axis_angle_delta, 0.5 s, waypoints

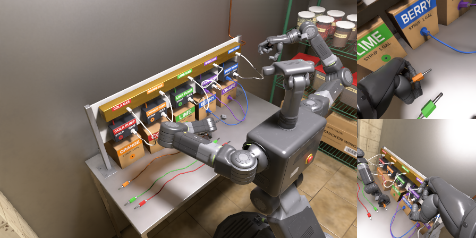R 337 -312 457, 21 43 -88, 78 47 41, 19, tips 16 23 106, 17 70 108, 6 44 74, -10 40 66, -22 39 59. L 465 -49 8, -4 -23 -97, -98 21 -1, 4, tips 18 -33 106, 18 -59 108, 6 -45 63, -10 -42 56, -22 -42 51. Base. Camera -347 760 1103, 61 -46 -64, -64 -77 -6

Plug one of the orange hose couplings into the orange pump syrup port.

right position: 0.0 0.0 0.0; gripper: 1.9; thumb: 0.0 -0.1 0.0; index: 0.0 0.1 0.0; middle: 0.0 0.0 0.0; ring: 0.0 0.0 -0.1; little: 0.0 0.0 -0.1
left position: -6.7 2.8 2.6; rotation: -0.47 0.72 0.51 3.5; gripper: 0.0; thumb: 0.1 -0.5 -0.3; index: 0.1 0.7 -0.3; middle: 0.0 0.0 0.0; ring: 0.0 0.0 0.0; little: 0.0 0.0 0.0
base: 0.0 0.0 0.0
